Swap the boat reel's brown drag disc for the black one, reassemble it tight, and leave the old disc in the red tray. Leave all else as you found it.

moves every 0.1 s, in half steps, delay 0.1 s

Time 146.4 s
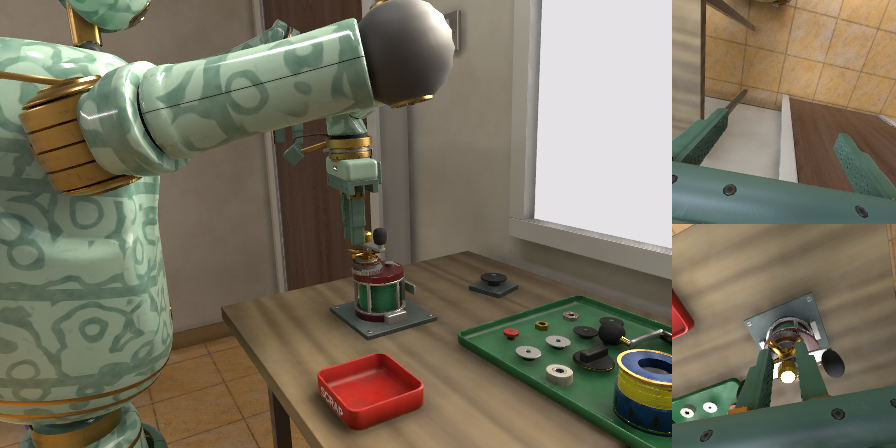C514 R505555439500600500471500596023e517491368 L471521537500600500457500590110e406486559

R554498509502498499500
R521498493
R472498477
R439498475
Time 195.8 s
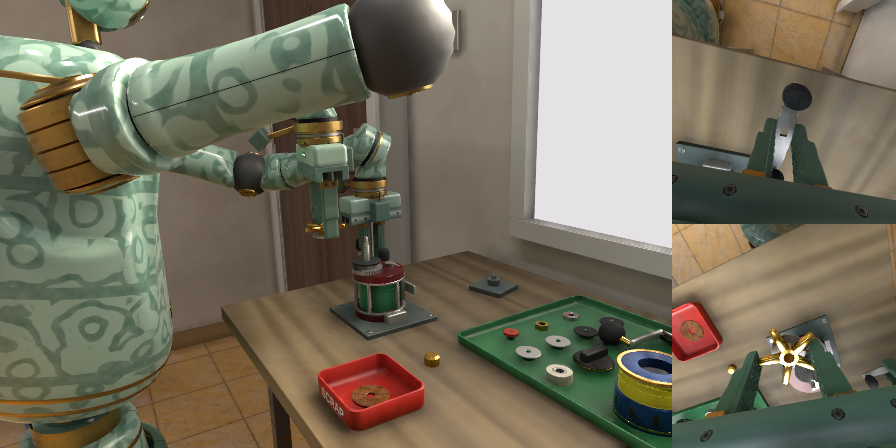C514 R496548431499600500470500595049e515488361 L514576482500600500589500545017e452535517

R560510537
R533520520
R514516507
hold
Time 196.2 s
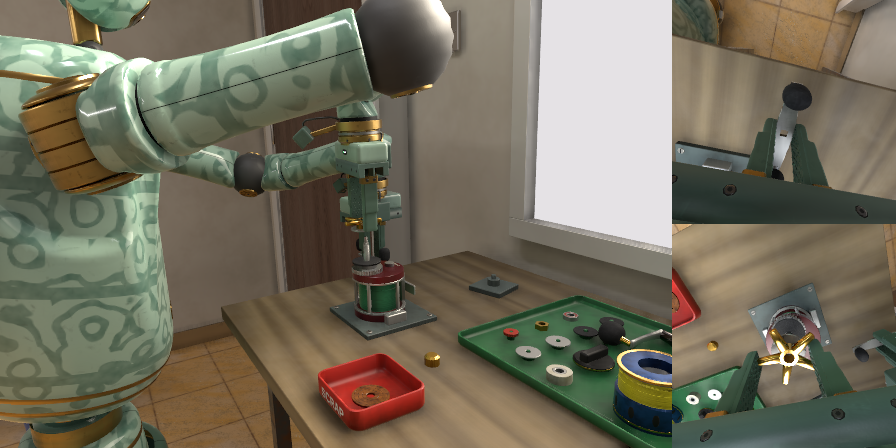C514 R509550439500600499470500595049e516489367 L514576482500600500589500545017e452535517

hold
R497500499
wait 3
R497500499
hold
hold
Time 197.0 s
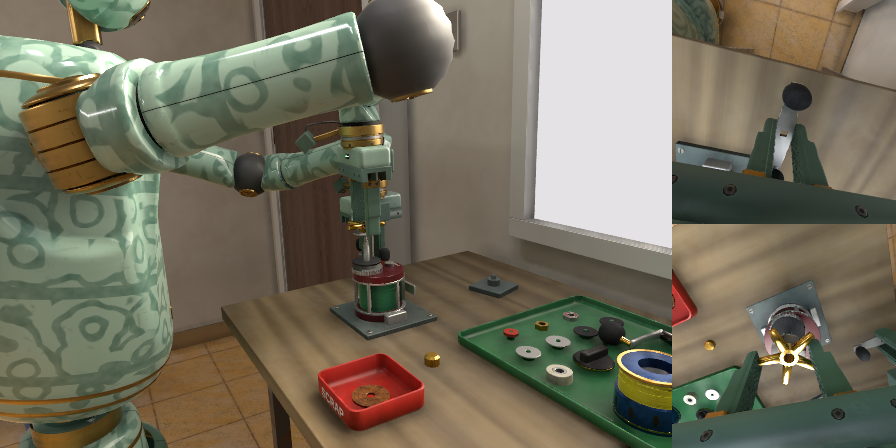C514 R510551439500600500470500595049e516489367 L514576482500600500589500545017e452535517

hold
R500510500
R500520500
R500526500
R498524501
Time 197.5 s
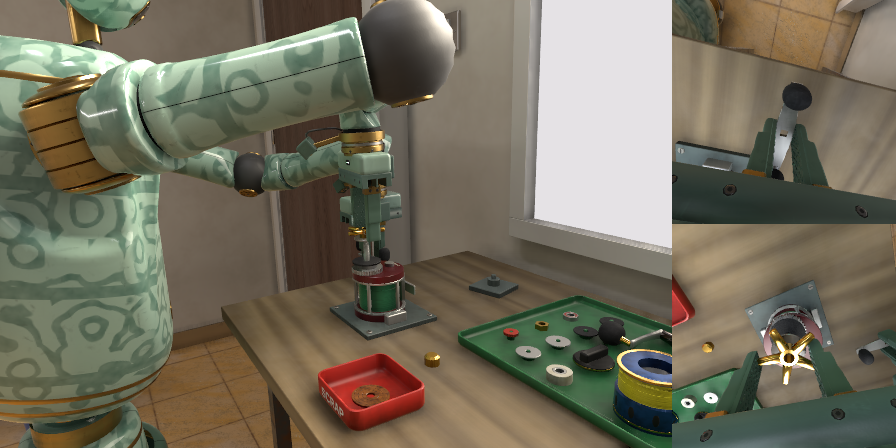C514 R510554439500600500470500596049e516491367 L514576482500600500589500545017e452535517

R497514499
hold
hold
hold
R498508501
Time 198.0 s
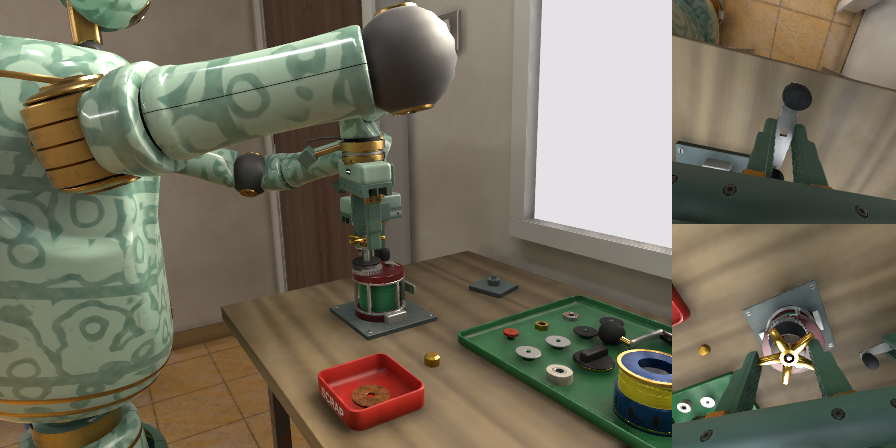C514 R510556439500600500470500595049e517492367 L514576482500600500589500545017e452535517

R498518501
R498522501
R497520499
R497512499
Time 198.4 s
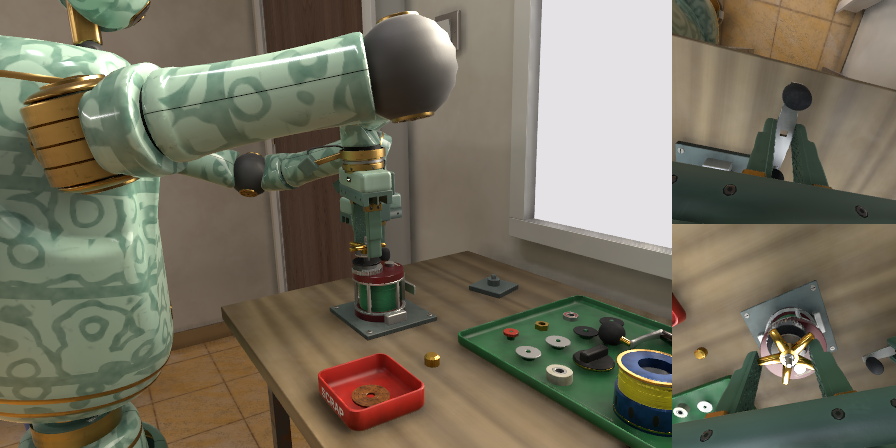C514 R510560439500600500470500596049e517494368 L514576482500600500589500545017e452535517

R497504499500500500517
hold
R500500500
hold
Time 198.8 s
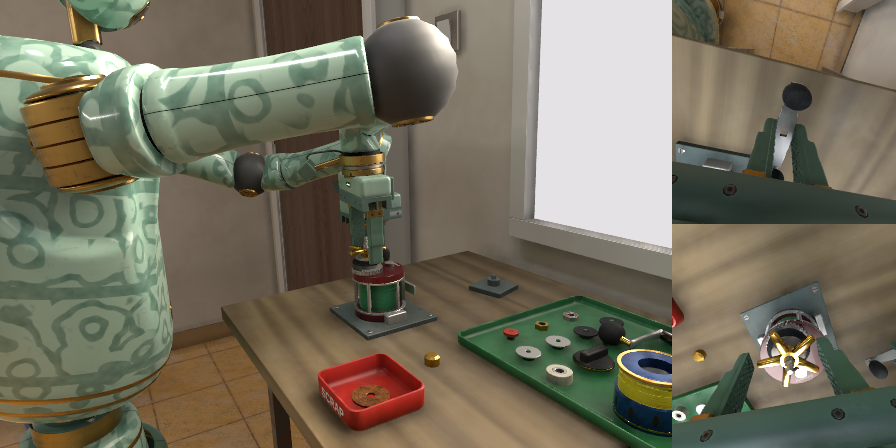C514 R510561439500600500470500595066e517495368 L514576482500600500589500545017e452535517

R504498498
R525496491
R548496481
R549498463
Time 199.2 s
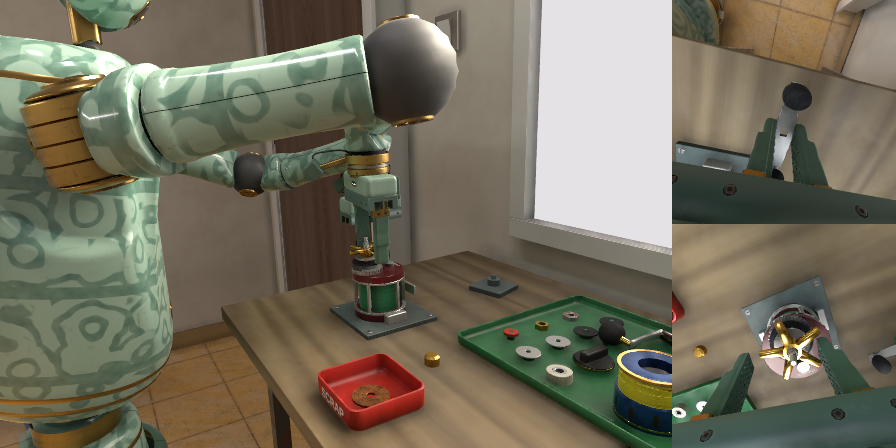C514 R513561438500600500470500595066e517495367 L514576482500600500589500545017e452535517

R530498450
R503500442
R476500445
R453500464
